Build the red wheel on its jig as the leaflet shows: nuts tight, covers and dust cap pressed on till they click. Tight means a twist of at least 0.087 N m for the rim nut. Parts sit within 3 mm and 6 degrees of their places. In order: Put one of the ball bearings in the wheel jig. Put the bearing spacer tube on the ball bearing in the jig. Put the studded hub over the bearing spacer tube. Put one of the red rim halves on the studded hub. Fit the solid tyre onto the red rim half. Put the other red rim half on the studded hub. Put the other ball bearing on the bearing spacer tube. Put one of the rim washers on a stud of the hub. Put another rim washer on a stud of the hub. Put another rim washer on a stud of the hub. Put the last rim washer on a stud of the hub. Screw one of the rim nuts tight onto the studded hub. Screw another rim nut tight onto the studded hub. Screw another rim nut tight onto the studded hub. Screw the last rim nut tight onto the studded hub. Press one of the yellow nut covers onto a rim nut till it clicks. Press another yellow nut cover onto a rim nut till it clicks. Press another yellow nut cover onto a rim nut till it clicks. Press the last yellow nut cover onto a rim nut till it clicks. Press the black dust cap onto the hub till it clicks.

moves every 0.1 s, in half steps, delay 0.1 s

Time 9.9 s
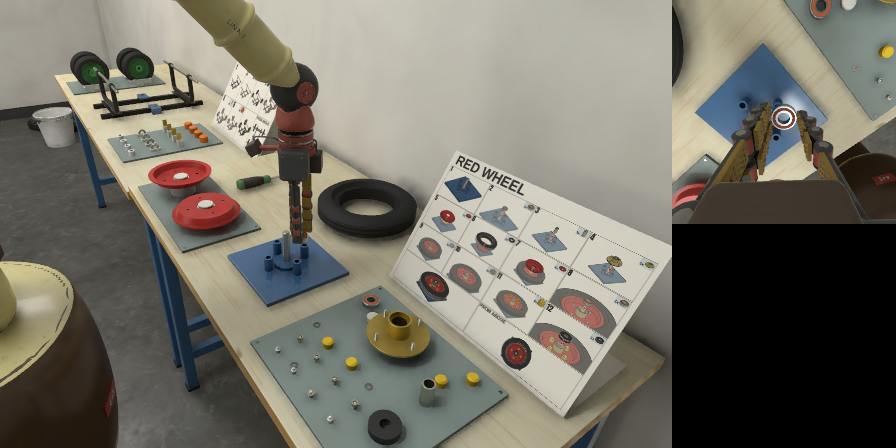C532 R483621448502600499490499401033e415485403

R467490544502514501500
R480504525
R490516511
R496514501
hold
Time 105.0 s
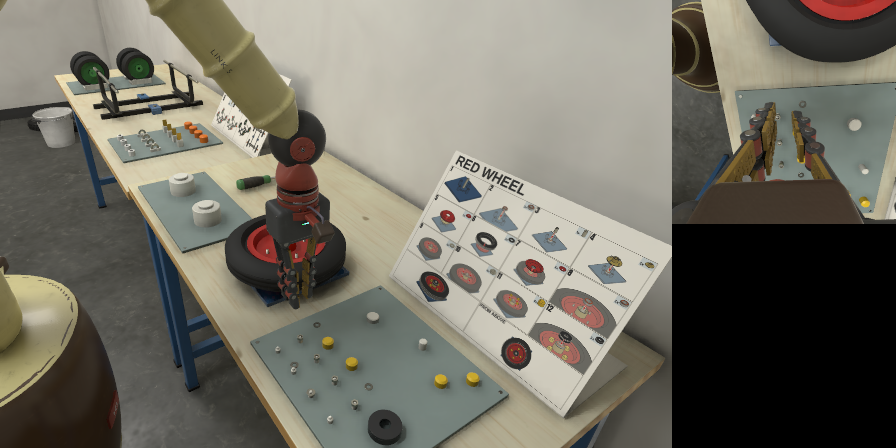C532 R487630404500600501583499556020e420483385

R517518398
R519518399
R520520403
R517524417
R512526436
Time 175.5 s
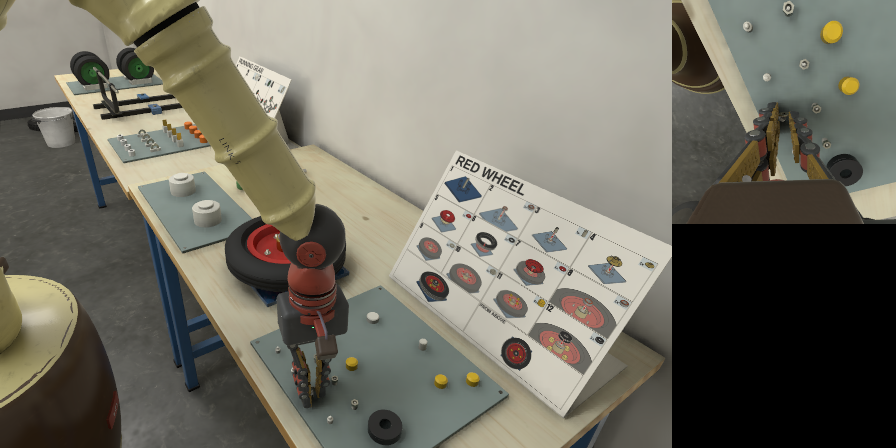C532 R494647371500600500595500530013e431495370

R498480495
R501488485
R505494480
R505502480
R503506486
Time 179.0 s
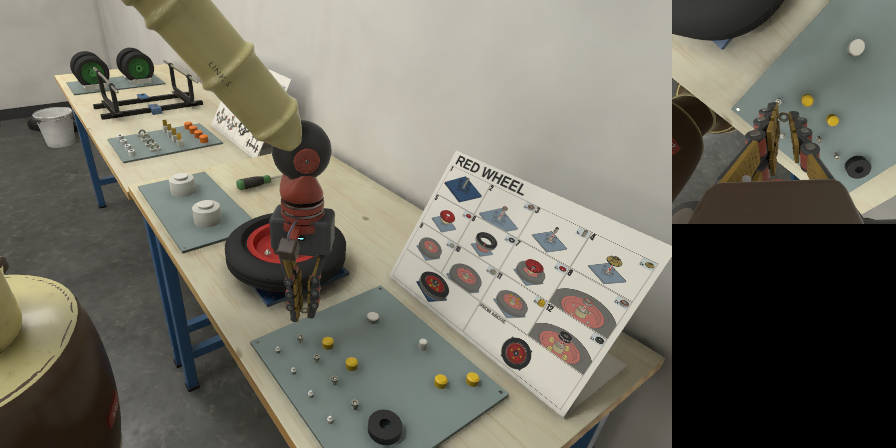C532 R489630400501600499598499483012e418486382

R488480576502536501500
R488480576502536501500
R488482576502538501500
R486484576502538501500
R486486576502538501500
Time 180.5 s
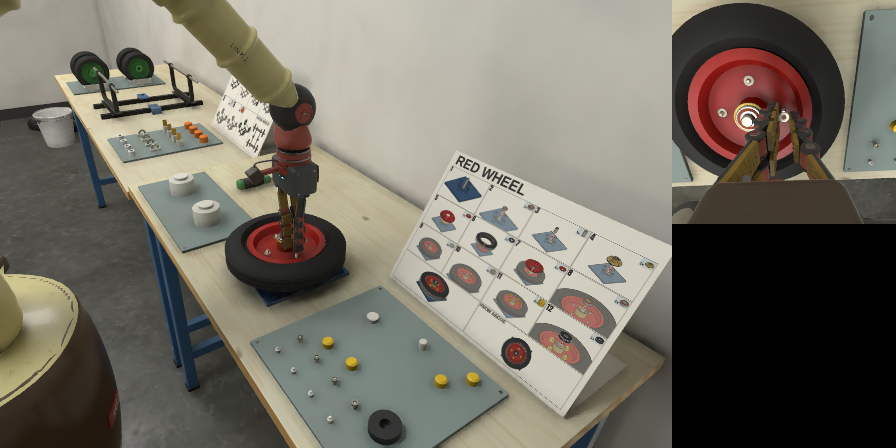C532 R482632449500600500556500417012e418492405

hold
hold
hold
R501504498
R501508498
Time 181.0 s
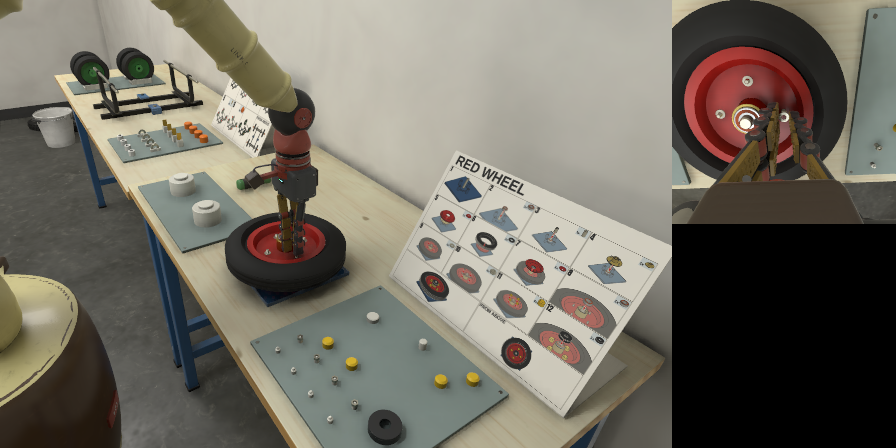C532 R482633449500600500556500417012e418492405

R499510497
R497506497
R497506497
R497506497
hold
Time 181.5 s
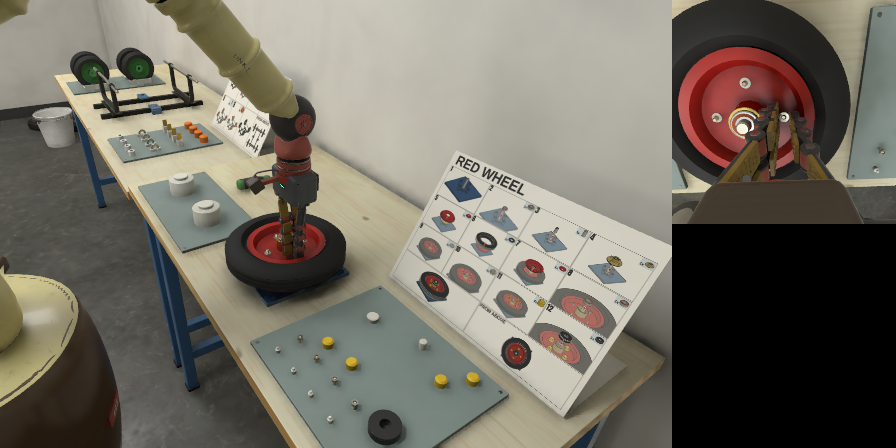C532 R482636449500600500556500417012e419494406

hold
hold
hold
R498496499501500498503
Re514500509
hold
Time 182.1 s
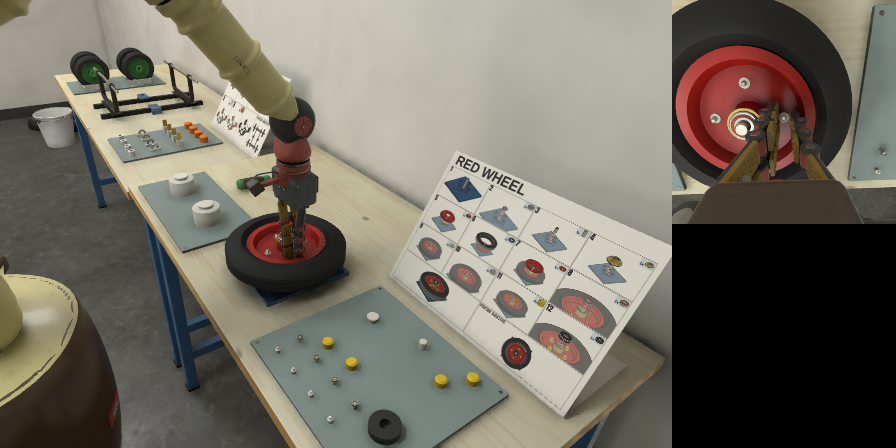C532 R482637449501600500556500417012e420494406

R501498498
hold
hold
hold
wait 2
R497470497
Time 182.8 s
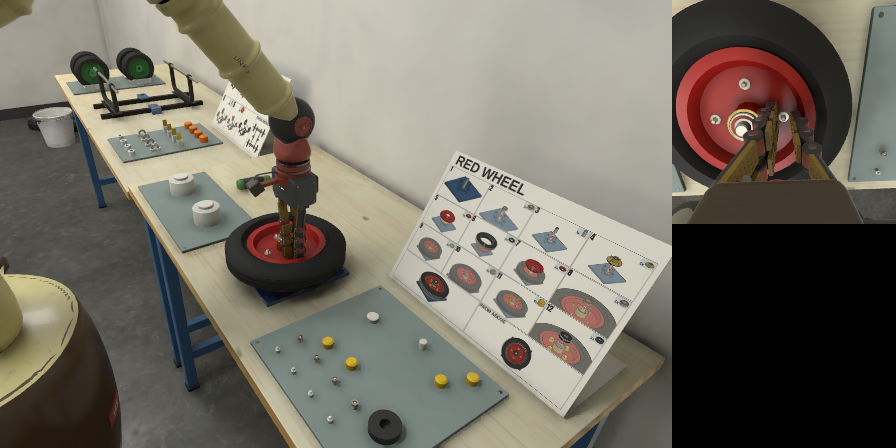C532 R482637449501600500556500417016e420494406

R498446495
R504432482
R508438467499502502500
R516458450499516502500
R523484436500530500500
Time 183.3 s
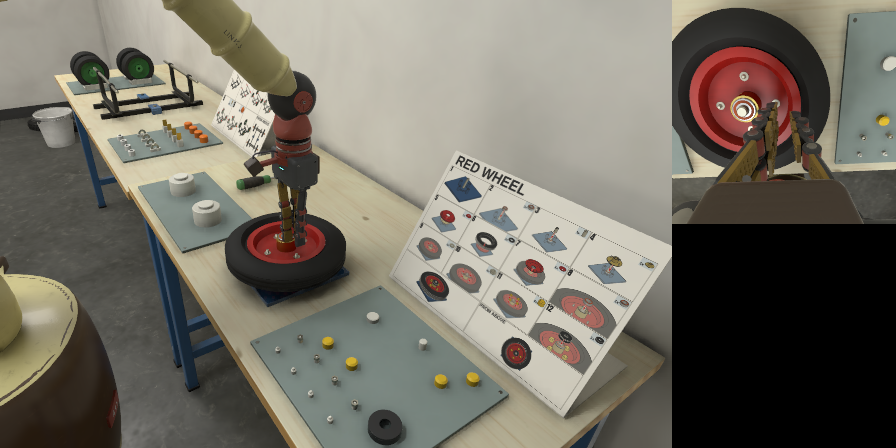C532 R483624444501600500555500416016e415488401

R528504416500536500500
R531510401500538500500
R534514393500538500500
R535514391498538499500
R534514393498538499500
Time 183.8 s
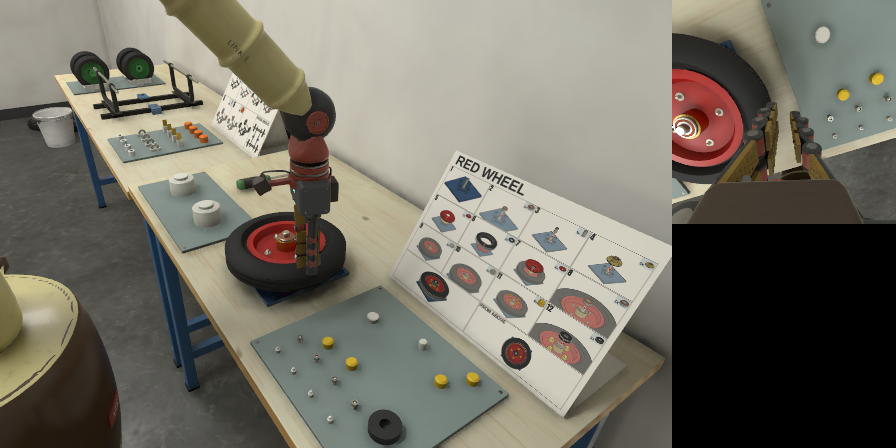C532 R492626421500600501524501403016e418487391

R534516393498536499500
R536516394498536499500
R536516394498538499500
R534516393498538499500
R534518393498538499500
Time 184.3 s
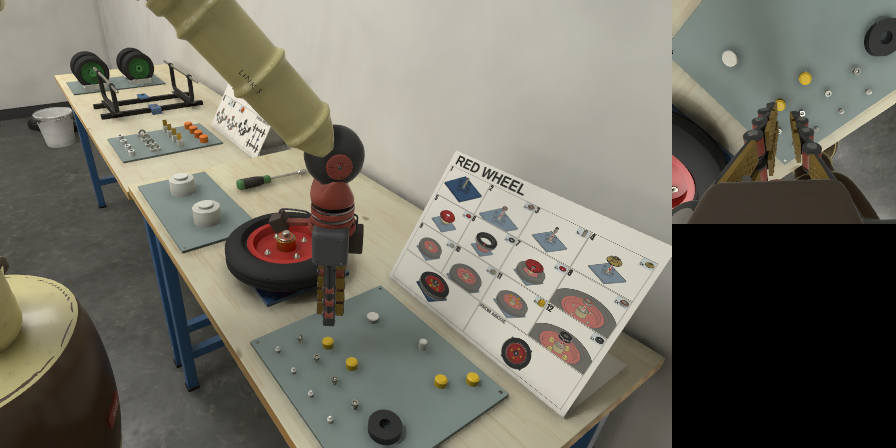C532 R501631393500600501490501401016e425490380

R533518395499536497500
R534516400499534497500
R525516418498530499500
R519518441498524499500
R510528465496514499500
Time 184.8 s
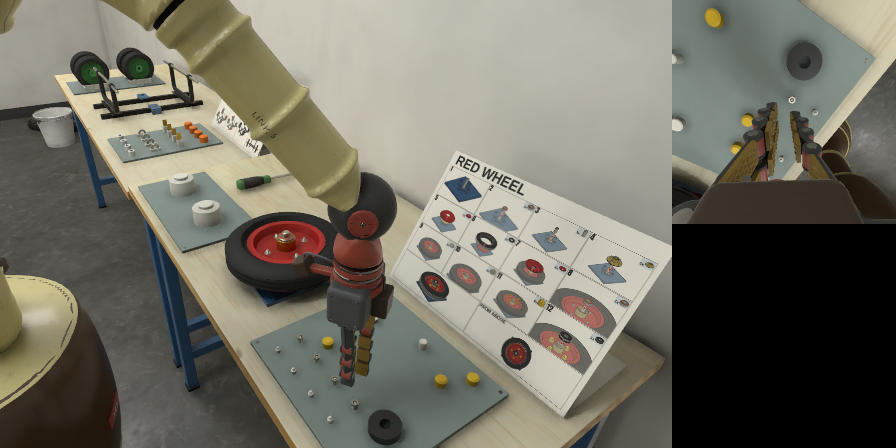C532 R510636368500600501460501408016e433495369

R506532483
R499522496
Re519506500
hold
hold
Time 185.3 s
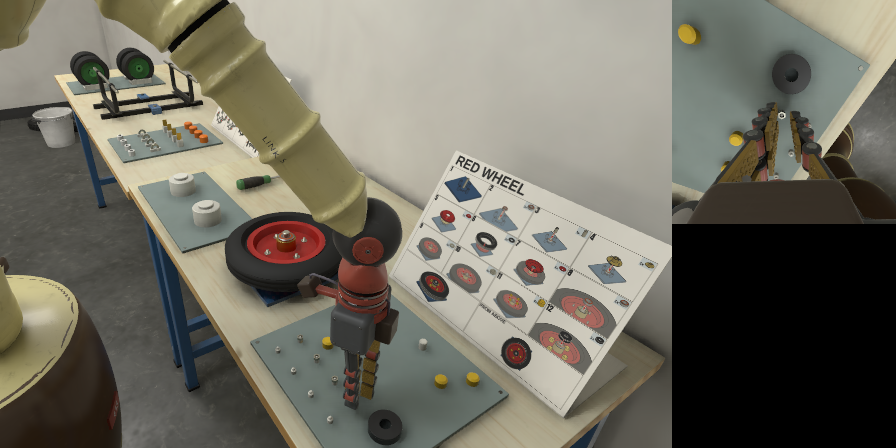C532 R511642365501600500457500410016e437498367

R499504502
R499514502500498500500
R497520501
R497518501
R497510501
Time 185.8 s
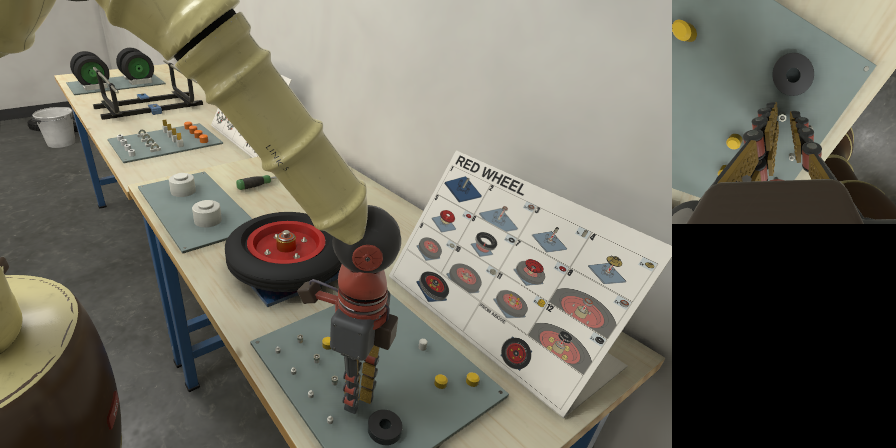C532 R511646365500600500457500410016e439499367

hold
hold
R498496499500500500484
hold
hold
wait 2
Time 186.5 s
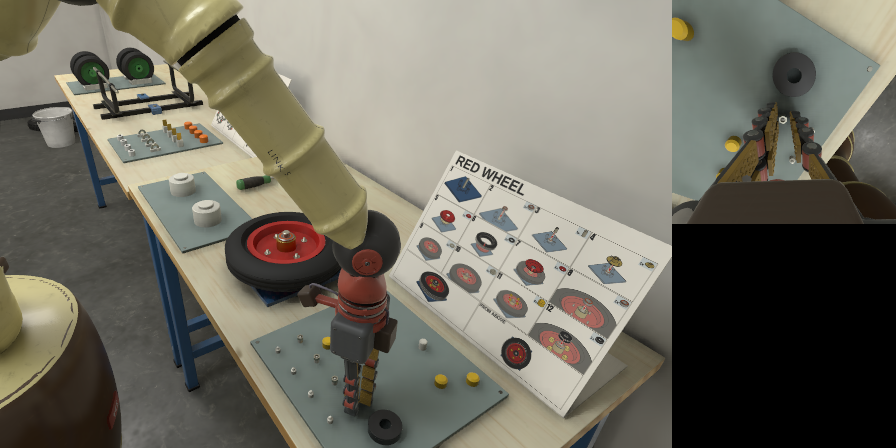C532 R511647365500600500457500410015e440500367

hold
hold
hold
hold
hold
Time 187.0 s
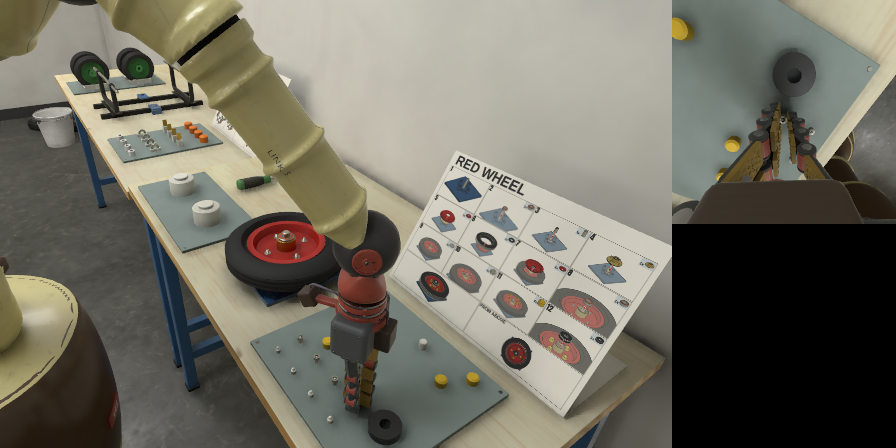C532 R511647365500600500457500410007e440500367

R496474501
R494452506
R487444523501504498500
R474452542500508500500
R464464564500516500500
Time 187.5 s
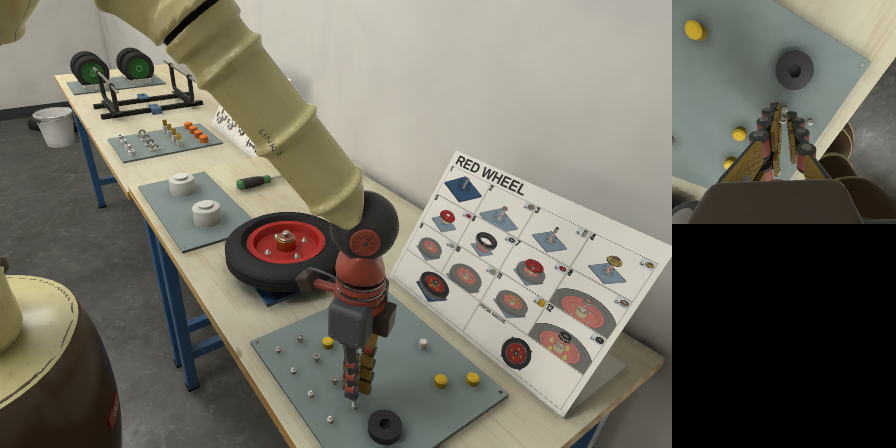C532 R510639367501600500456500410007e435496368

R458474581502520501500
R453480589501522503500
R452478591501522503500
R451478591502522501500
R449480590502522501500
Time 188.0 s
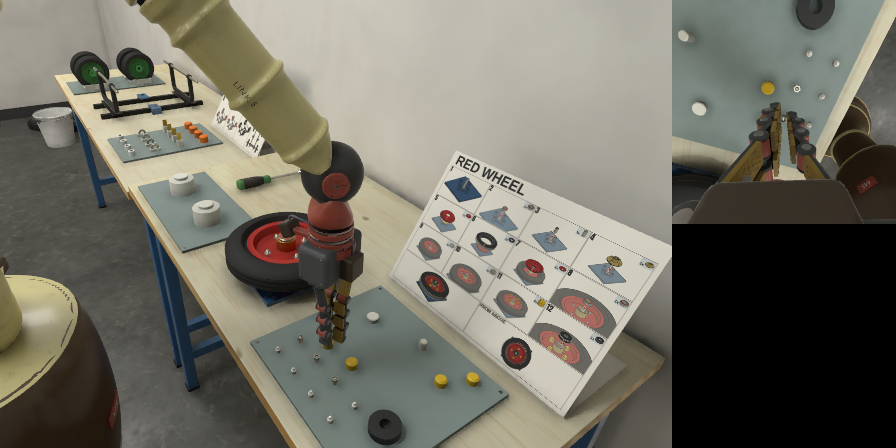C532 R499632388501600499441500419007e425489378

R451480591502522501500
R451478591502522501500
R452478591502522501500
R451480591502522501500
R451482591502522501500
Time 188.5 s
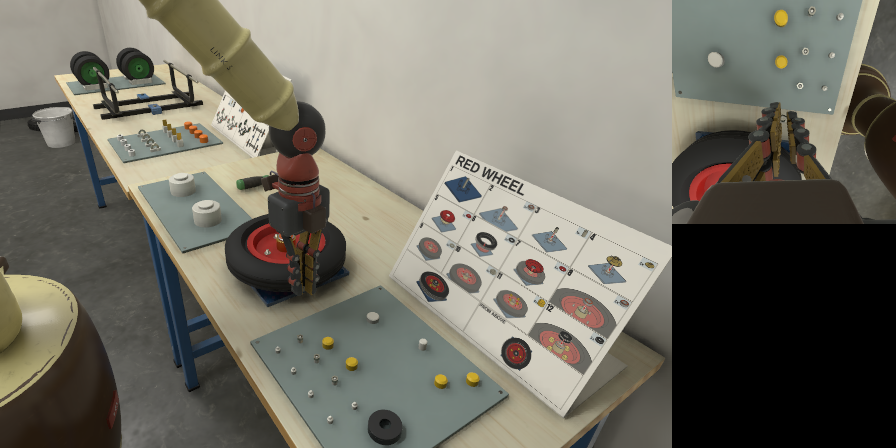C532 R486627413501600499426500432007e415485387

R451484591504522501500
R451486591504522501500
R451488589502522501500
R455488584502524501500
R460494577502524501500
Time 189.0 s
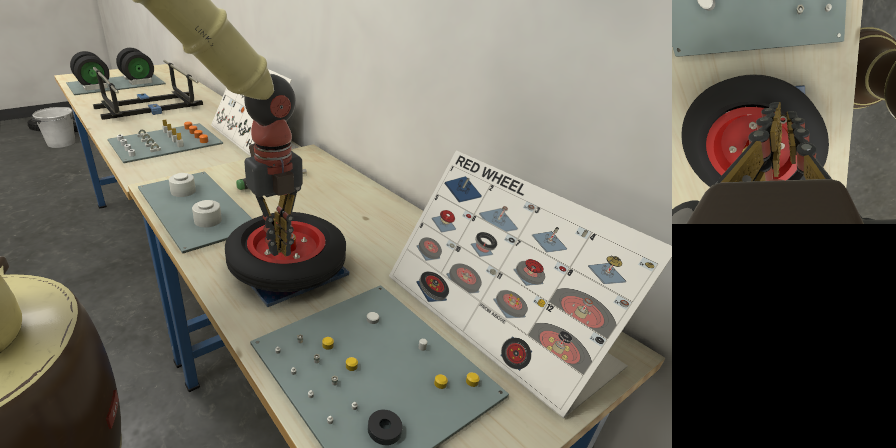C532 R474624437501600499414501448007e408484396

R468512561503516503500
R477532541
R486540521
R494538506e525516526
R498520499501500498500
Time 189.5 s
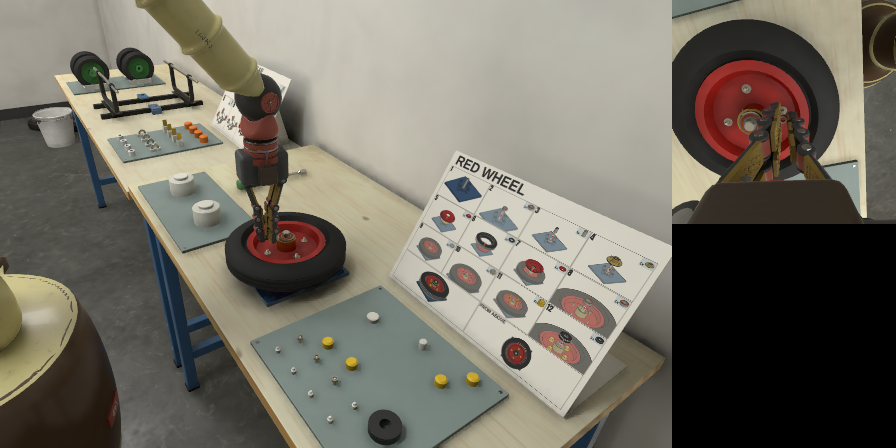C532 R466629452500600500409500459007e409487404

hold
R497498497
hold
R499498497
R499504497
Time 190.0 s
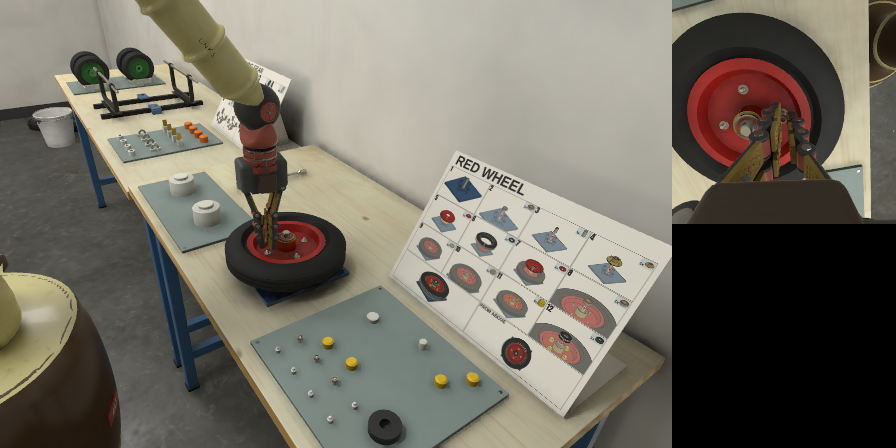C532 R466632452501600500409500459007e410487406

R499510497
R498510499
R498508499
R499508497
R499508497
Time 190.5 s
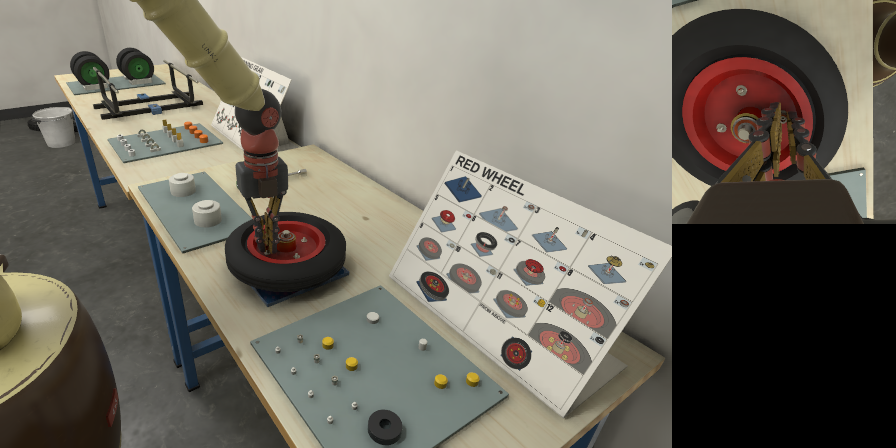C532 R466635452500600500409500459007e411489407

R499504497
hold
hold
R499500497500514500500
R499500497500528500515
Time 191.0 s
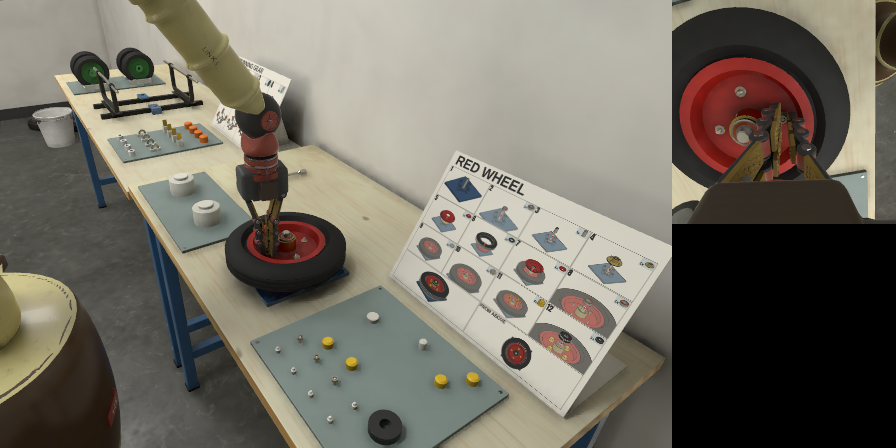C532 R466636452501600500409500459007e412489407

R499500497500524500505
hold
hold
hold
R497496497
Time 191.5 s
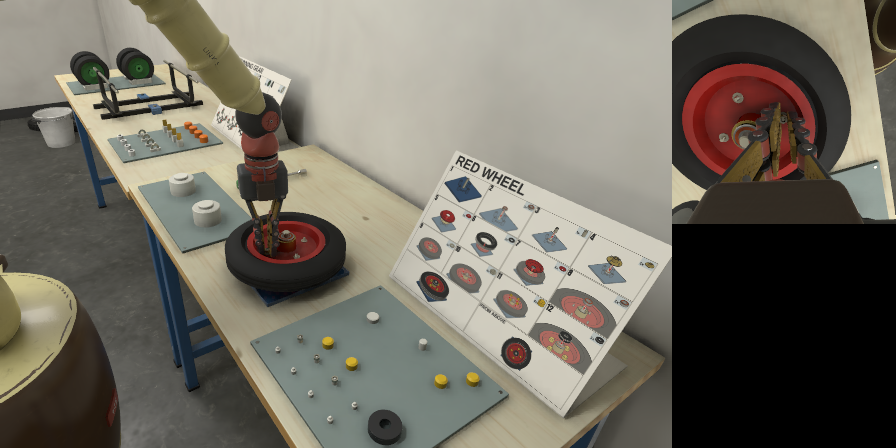C532 R466637452500600500404500472010e412490407

R496494499501496498500
R496494501500484500500
R496496499500470500500
R505496485502464501500
R515496471502462501500
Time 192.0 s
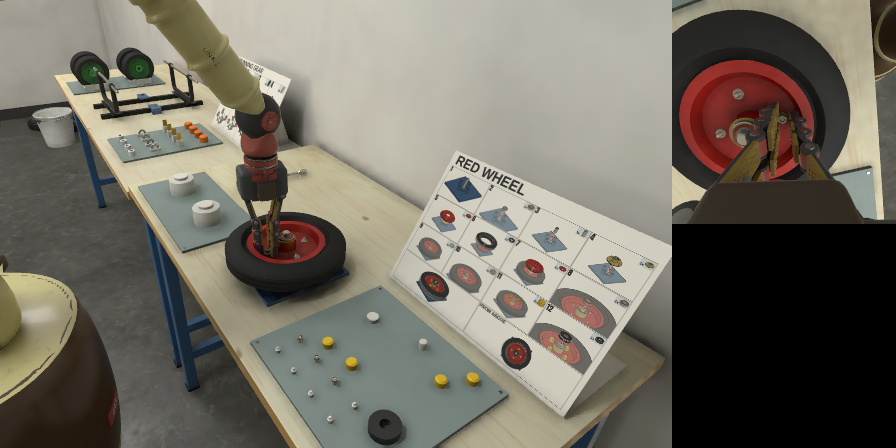C532 R466637452501600500408500461012e412489407

R517496476500462500500
R513496494500464500500
R495498515500476500500
R480498527500488500500
R474498520
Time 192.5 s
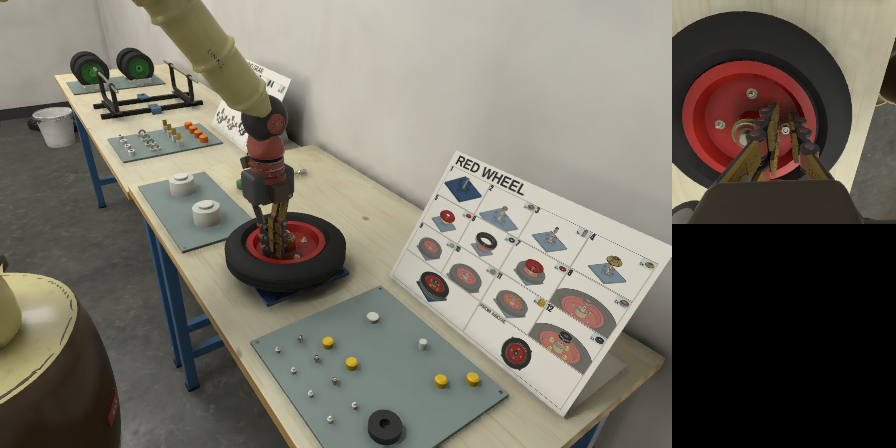C532 R469636450500600500424500435011e413490406

R484496503
R506496479
R520496467
R521496476
R512496491
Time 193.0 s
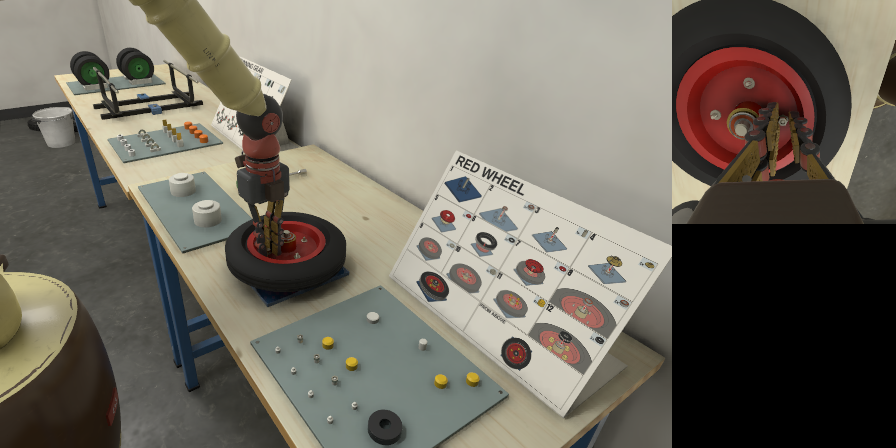C532 R468637451500600501425501433013e413489406

R491496514
R476496525
R476496519
R487496500
R506496479
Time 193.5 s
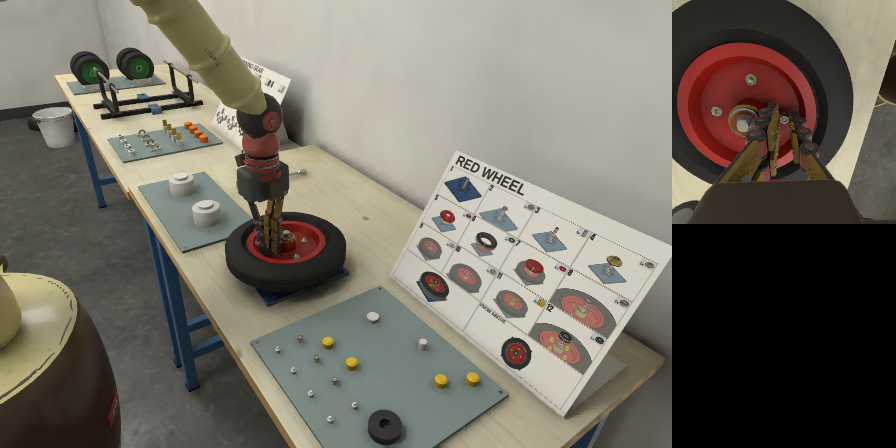C532 R466636453500600500425500434012e412490407

R520498467
R521498478500500500500
R508498494
R490496516
R476496525
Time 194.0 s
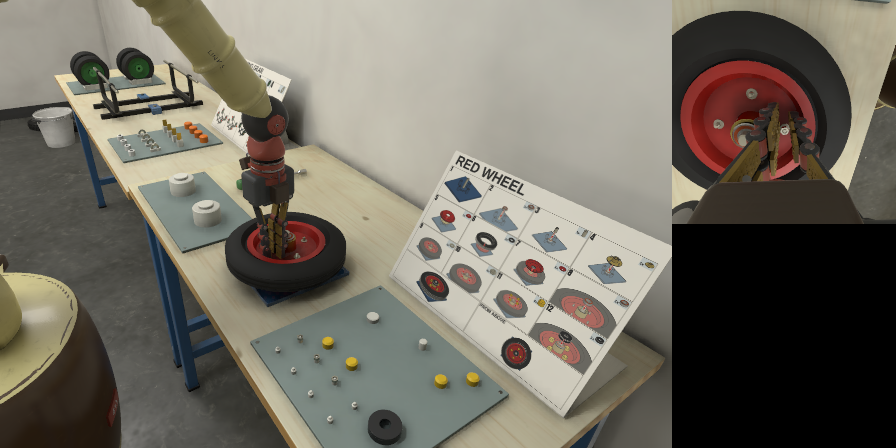C532 R470637449500600500425500434012e414490406

R476496519
R487496502
R506496479
R520496467
R521498478
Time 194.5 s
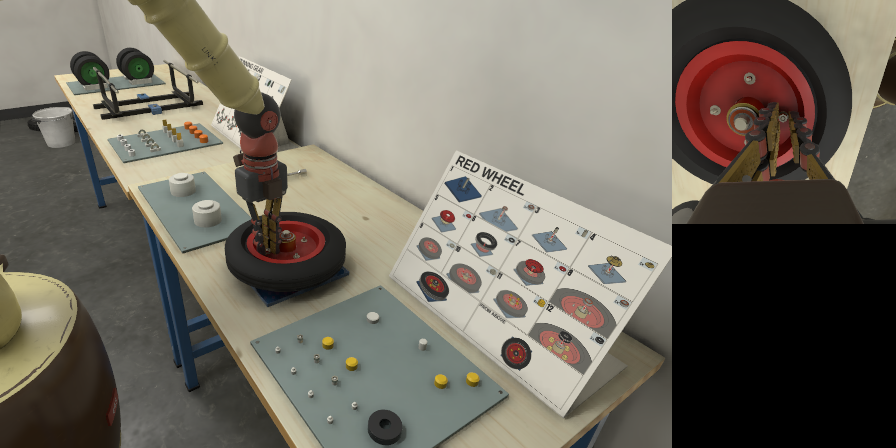C532 R466636452501600500425500434012e412489407

R509498493
R491496514
R478496526
R477498517
R487496500
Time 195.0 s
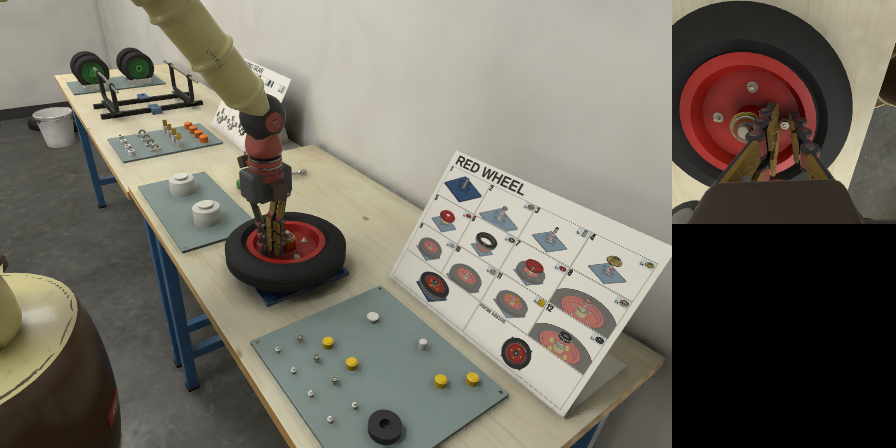C532 R467636452500600500425500434012e412490407

R506496479
R520496469
R519496477
R508498494
R491498514
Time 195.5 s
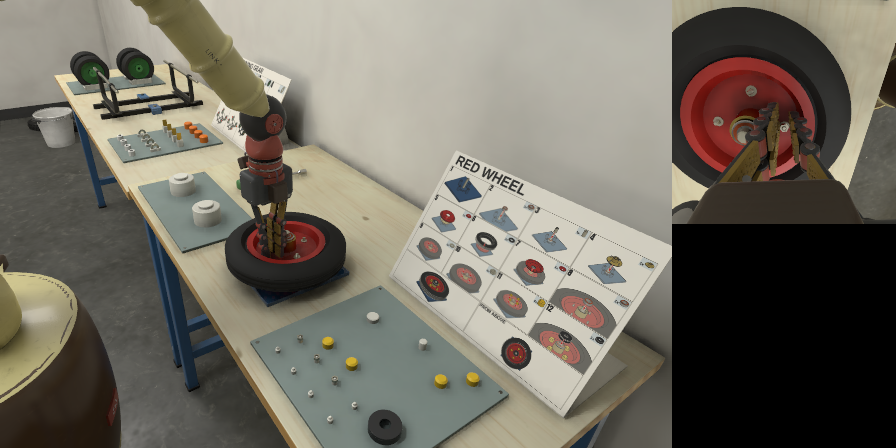C532 R469636449500600501425501434012e413490405

R478496526
R477496517
R487496500
R506496479
R520496467
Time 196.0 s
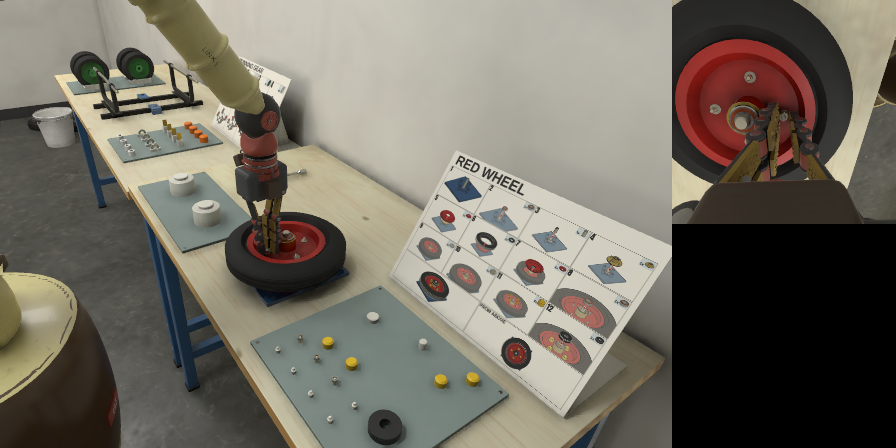C532 R466636453501600500425500434012e412490407

R521498478
R509498493
R490496516
R478496526
R476496519
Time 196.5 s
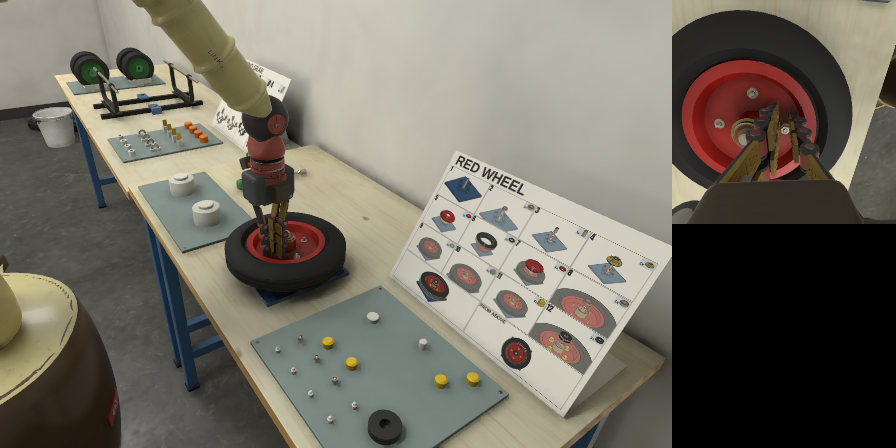C532 R469636450500600500425500434012e413490406

R487496502
R505496480
R520498469
R521498478
R509498493
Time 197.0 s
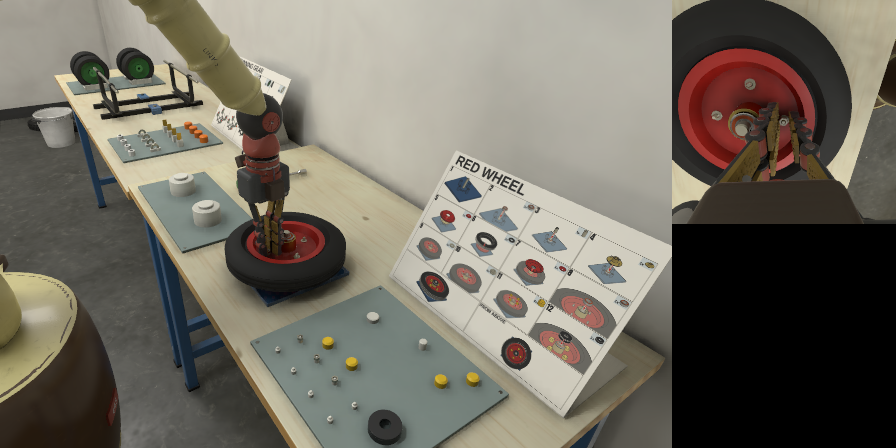C532 R468636450501600500425501434012e413490406

R491496514
R476496525
R474496520
R486496503
R507496479
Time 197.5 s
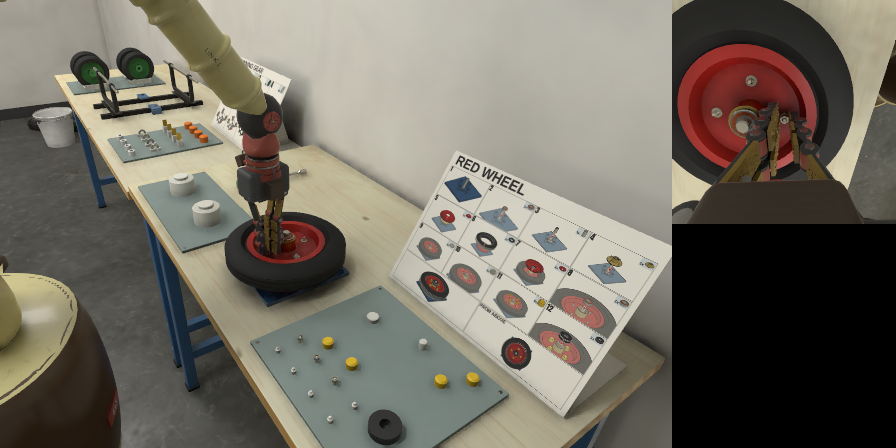C532 R466637453500600500425500434012e412490407

R520496467
R520496475
R508498494
R490498516
R478496526500502500500
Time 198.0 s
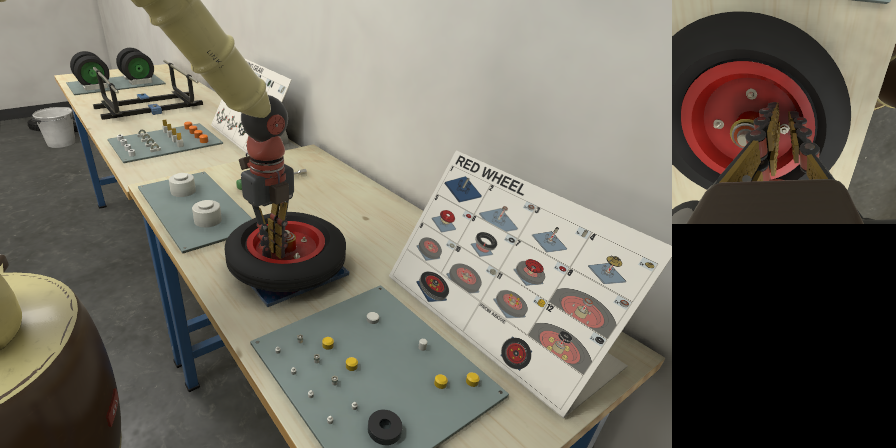C532 R469637449500600500425500434012e413490406

R477496517500516500500
R489496502501530498500
R498498493500536500500
R503496492500534500500
R502496494500522500500
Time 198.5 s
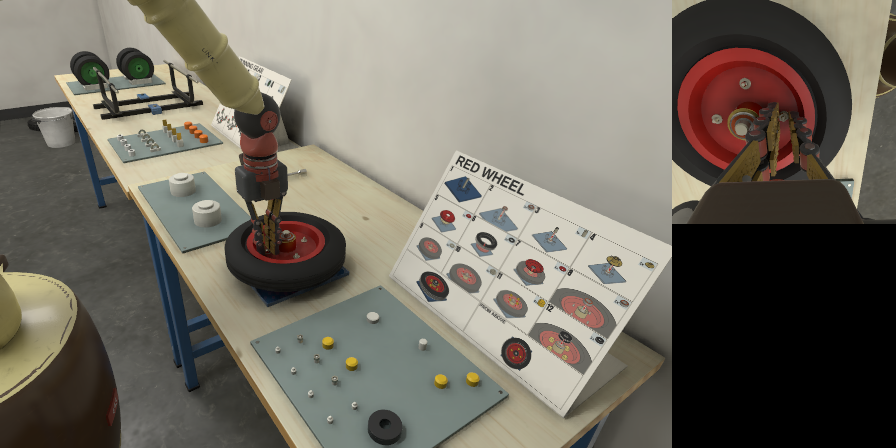C532 R466636453501600500415501448012e412490407

R499496497
hold
hold
R496496501500486500500
R494496500500470500500
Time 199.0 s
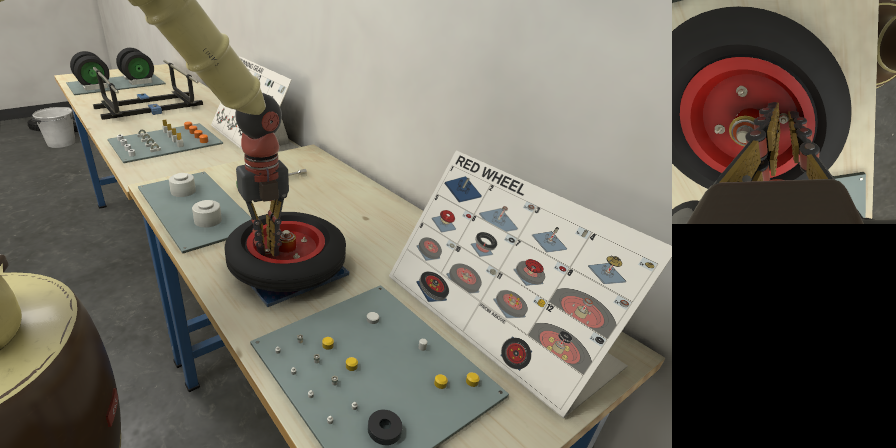C532 R467637452501600500410500456012e412490407

R505496487500464500500
R518498474502464501500
R521498478502478501500
R511498493500492500500
R492496516
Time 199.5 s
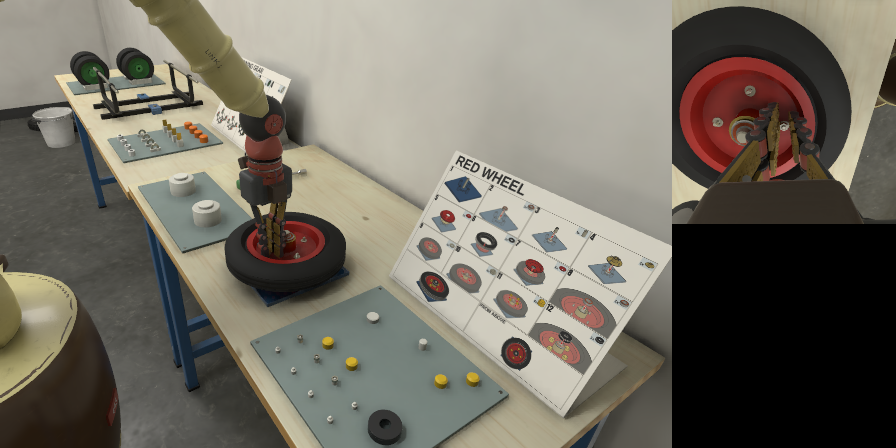C532 R469637449500600501425501434012e413490405

R475496527
R474496520
R486496503
R505496480
R520498469
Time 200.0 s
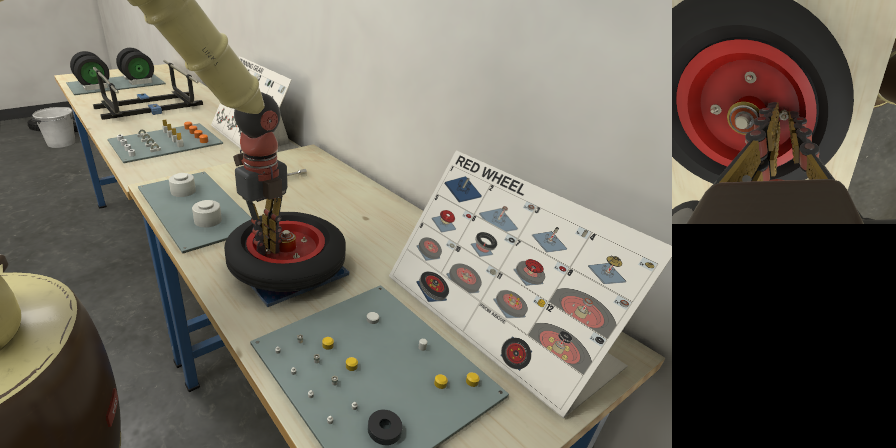C532 R466636453501600500425501434012e412490407

R521498478
R511496493
R490496516
R475496527
R474496520
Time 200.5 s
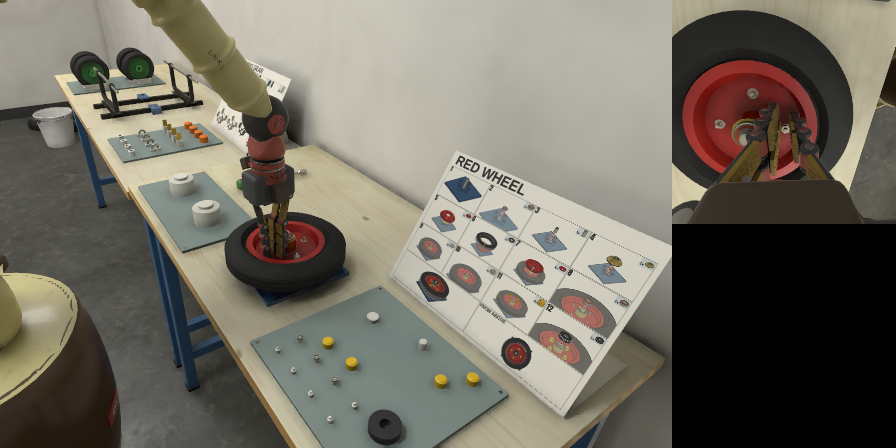C532 R469637450500600500425500434011e413490406

R486496503
R507496481
R520498467
R519496477
R510498495
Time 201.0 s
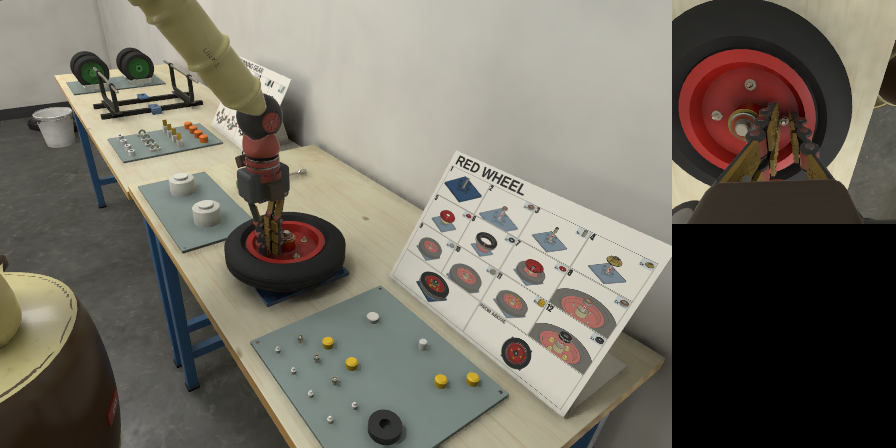C532 R468636451501600501425501434012e412490406

R492498516
R476496525
R473496522
R482496508
R504498482
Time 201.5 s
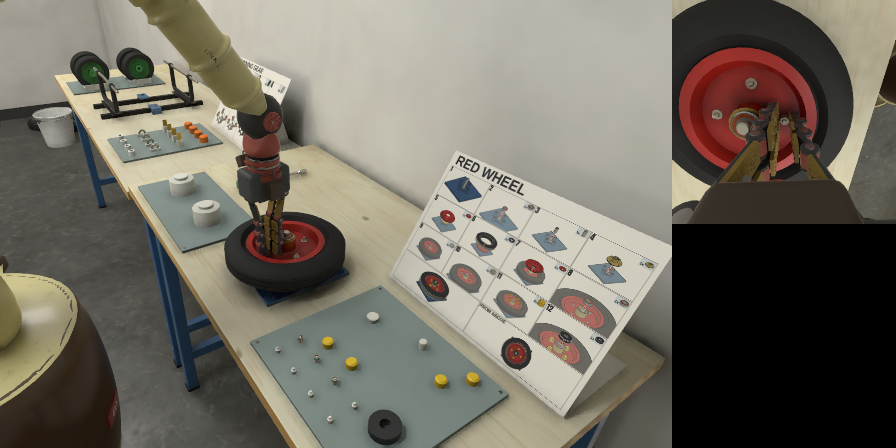C532 R467636453501600500425501434012e412490407

R520498467
R521496476
R512496491
R493496514
R475496527
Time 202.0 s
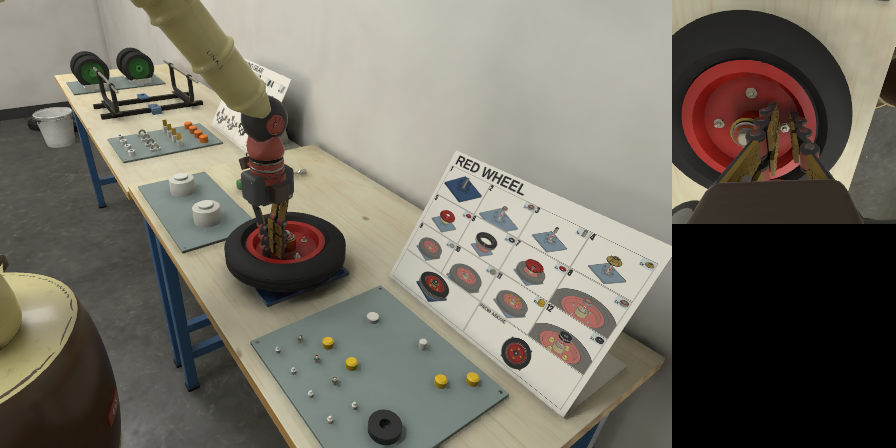C532 R470637450500600501425501434012e413490406

R474496518
R486496503
R505498480
R520498469
R521496478
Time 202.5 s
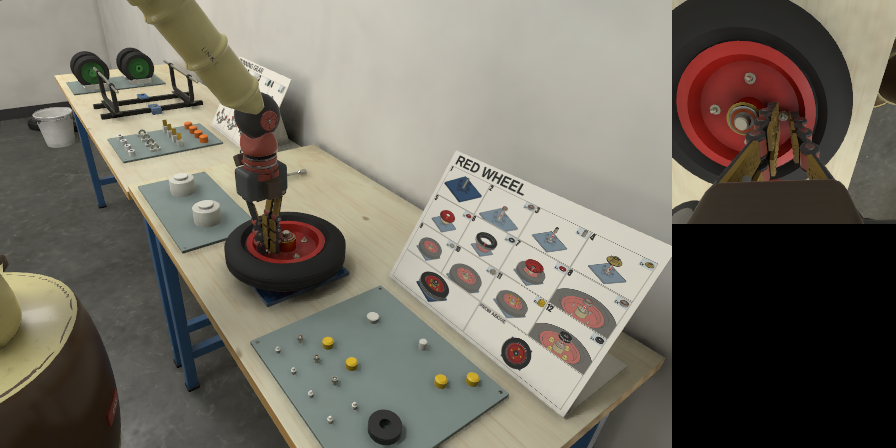C532 R466637452501600500425501434012e412490407

R512498491
R491498514
R478496526500502500500
R476496519500516500500
R487496506501530498500
